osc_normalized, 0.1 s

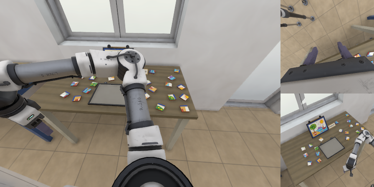R 335 425 261, 0 1 -100, 9 100 1, 66. Base. Camera 249 21 633, 68 18 -71, 26 -97 0

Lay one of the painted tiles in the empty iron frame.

[0.095, -0.101, -0.048, 0.004, 0.000, -0.029, -0.20, 0.000, 0.000, 0.000]
